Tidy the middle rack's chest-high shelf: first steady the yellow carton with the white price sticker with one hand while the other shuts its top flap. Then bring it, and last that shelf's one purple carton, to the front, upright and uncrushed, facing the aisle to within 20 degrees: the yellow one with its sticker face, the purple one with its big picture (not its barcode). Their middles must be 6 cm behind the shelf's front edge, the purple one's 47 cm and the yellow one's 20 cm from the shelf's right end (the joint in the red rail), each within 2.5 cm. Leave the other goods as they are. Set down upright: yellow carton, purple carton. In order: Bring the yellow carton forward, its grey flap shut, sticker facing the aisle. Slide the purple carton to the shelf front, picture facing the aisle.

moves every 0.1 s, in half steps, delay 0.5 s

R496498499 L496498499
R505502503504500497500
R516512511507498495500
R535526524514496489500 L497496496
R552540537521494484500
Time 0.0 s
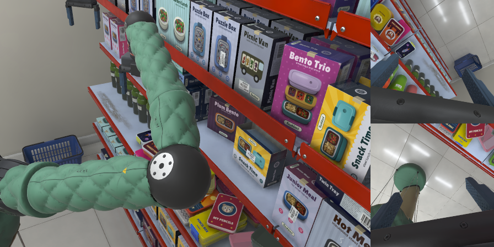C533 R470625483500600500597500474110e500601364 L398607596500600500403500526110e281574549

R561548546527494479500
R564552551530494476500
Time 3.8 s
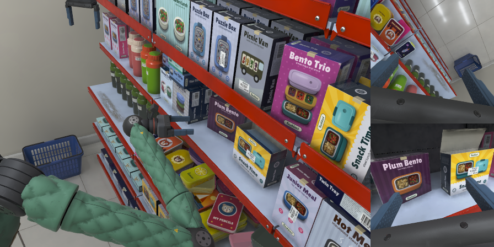C533 R512675520600502509509486401110e511721412 L398607596500600500403500526110e281574549

R501492473510514510500e434562563
R499492482e459534542
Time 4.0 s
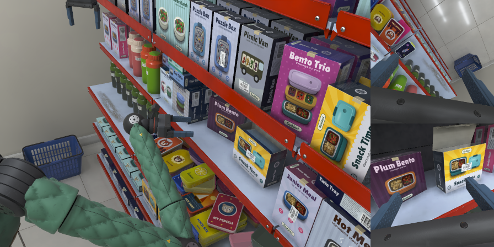C533 R513676517600506502503491400110e502736417 L398607596500600500403500526110e281574549

R499492492502504502500e483514519 L499496496
hold
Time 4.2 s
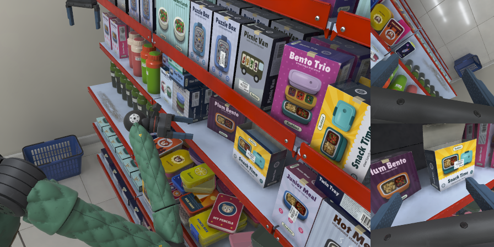C533 R513675513599512495496496400110e492749425 L398607596500600500403500526110e281574549

hold
hold
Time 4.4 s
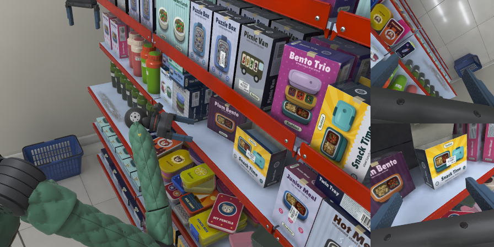C533 R514675510598517491491499400110e484756432 L397607596500600500403500526110e281574549

R496496499
hold
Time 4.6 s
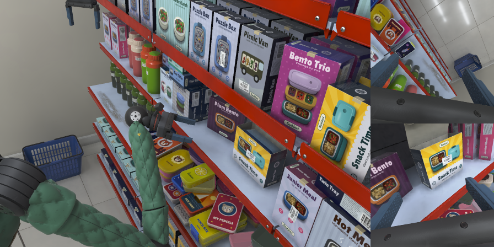C533 R514675509598518489489500401110e482757434 L398607596500600500403500526110e281574549

R493494497 L495498497
R493492497
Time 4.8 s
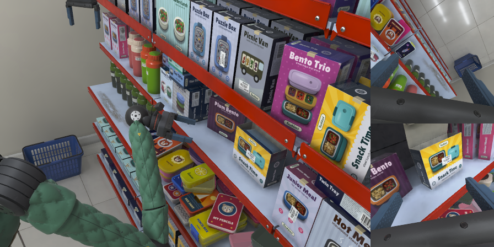C533 R514675509598518489489500401110e483757434 L398607596500600500403500526110e281574549

hold
hold
hold
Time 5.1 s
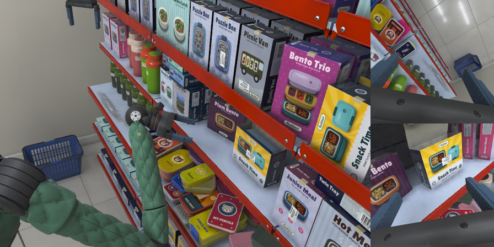C533 R514674509598518489489500401110e483757434 L398607596500600500403500526110e281574549

R505498503e484514515 L504500491498496498486
R516500511e471522528 L515504483495492497473
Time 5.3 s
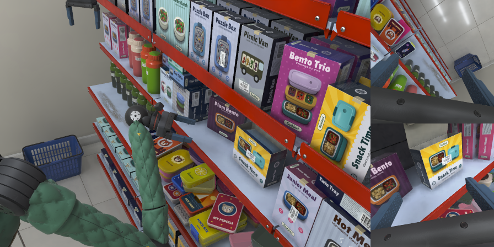C533 R513674509598518489489500401110e483757434 L398607596500600500403500526110e281574549

R531504523500504500500e452532548 L531512470491486496500
R544504530500506500500e435538567 L545518459489480494482
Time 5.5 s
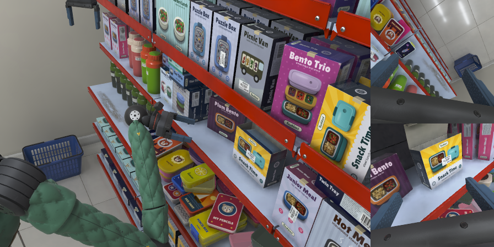C533 R513674509598518489489500401110e483757434 L398607596500600500403500526110e281574549

R556508540500506500500e417542589 L561524446484474493500
R565508545500508500500e407538603 L570526438482470493486
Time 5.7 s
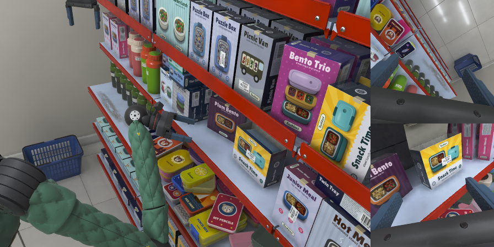C533 R514674509598518489489500401110e482758435 L398607595500600499403500525109e281574549

R565508541500508500500e413524601 L572528436482468491500
R563508531500508500500e445506575 L574528436482468491487
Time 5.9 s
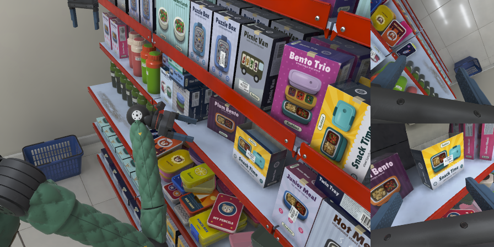C533 R517675512598518488488500401110e478761439 L401609593502600497402502521083e283575549

R557504514500510500500 L574528436482468489500
R552500496502510500500 L575526433482470489486e554526508
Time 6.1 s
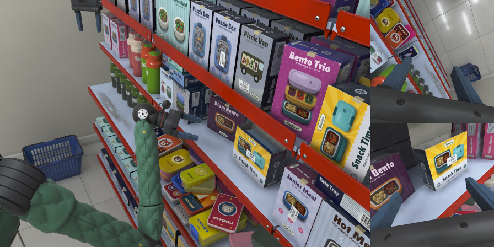C533 R523676516597518486486500401110e469765448 L408612587505600492401506511069e286575549

R549498481502510500500 L573526434480470491500e554524504
R546496473500512498500 L575526433480468491486e554524504
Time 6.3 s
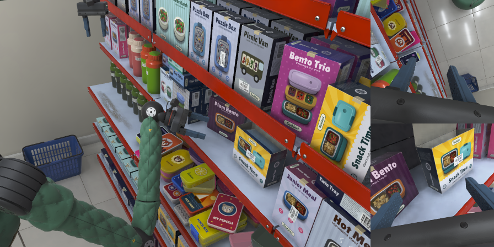C533 R530677521597519483482500402110e460768458 L416615581508599486400508500055e291576549

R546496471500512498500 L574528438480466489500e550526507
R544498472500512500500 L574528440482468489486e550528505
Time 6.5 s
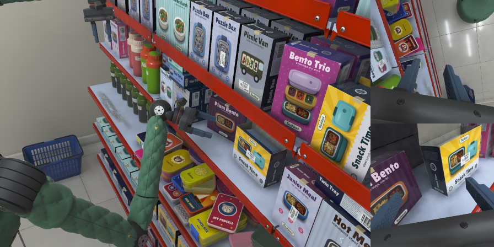C533 R537678523596519479479500402110e458767463 L424618575514597481401511487042e295577550

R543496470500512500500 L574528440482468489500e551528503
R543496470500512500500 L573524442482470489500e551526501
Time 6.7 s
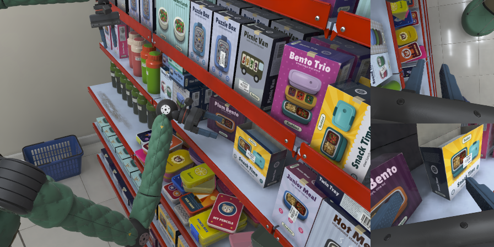C533 R542679522595519476475500403110e460766463 L432621568519595476404513476028e299578549

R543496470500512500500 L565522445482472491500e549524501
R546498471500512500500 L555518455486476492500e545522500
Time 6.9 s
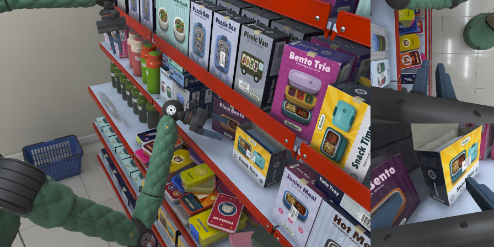C533 R547679519594519471471500404110e462765462 L441624562525593472408514464014e302579549

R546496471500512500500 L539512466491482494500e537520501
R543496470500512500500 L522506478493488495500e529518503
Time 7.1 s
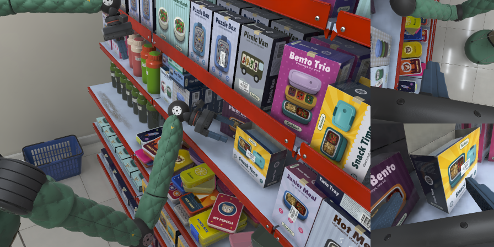C533 R552679516593519467467500406110e464763461 L449628556531590470413514452000e306581549

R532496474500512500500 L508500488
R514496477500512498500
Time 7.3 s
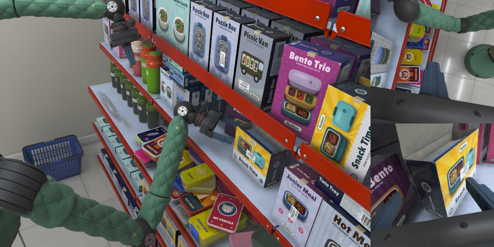C533 R557679513591519463463500407110e467762461 L457630551537587467419513443000e310581548

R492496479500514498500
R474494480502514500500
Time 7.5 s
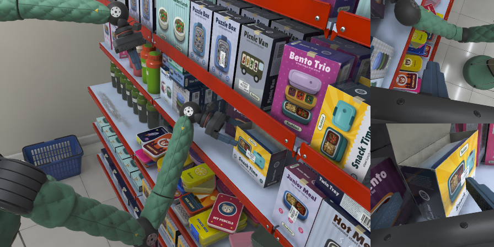C533 R563679510589519459458500409110e469761460 L462632547541585467423512437000e312582548

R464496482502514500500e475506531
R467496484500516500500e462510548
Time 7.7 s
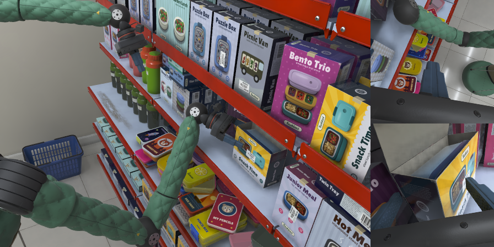C533 R567679508587519455454500411110e471759460 L463633546542584466425512435000e313582548

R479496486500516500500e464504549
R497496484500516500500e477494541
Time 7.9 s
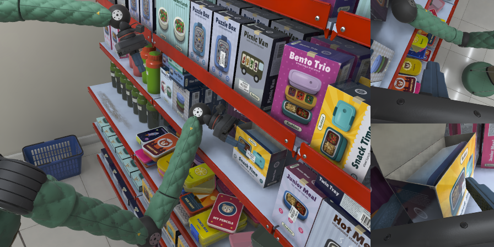C533 R567679506585519451450500413110e471759460 L463633546543584466425512435000e313582548

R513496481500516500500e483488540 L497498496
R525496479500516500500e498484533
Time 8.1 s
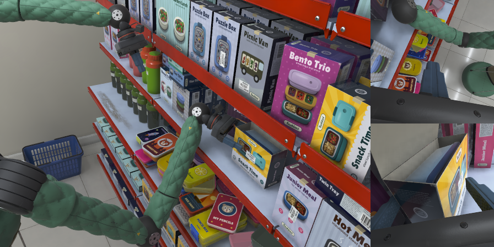C533 R564679504583519447446500416110e469760462 L463633546543584466425512435000e313582548

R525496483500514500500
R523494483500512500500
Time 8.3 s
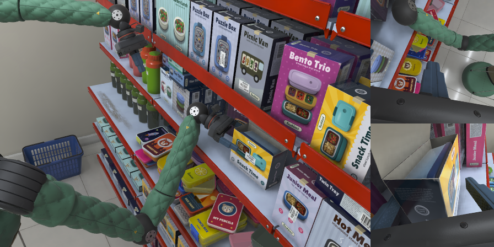C533 R561679502579519442441500419110e465760466 L463633546543584466425512435000e313582548

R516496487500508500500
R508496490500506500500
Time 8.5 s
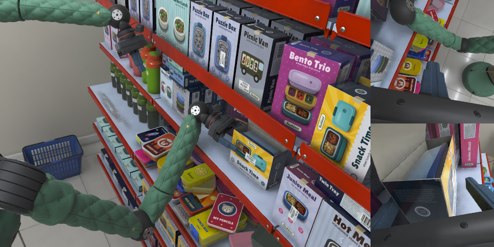C533 R563679501576519438437500423110e463759470 L463633546543584466425512435000e313582548

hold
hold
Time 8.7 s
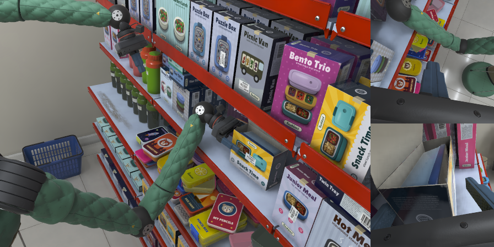C533 R566679499572519434433500426110e464758472 L463633546543584466425512435000e313582548

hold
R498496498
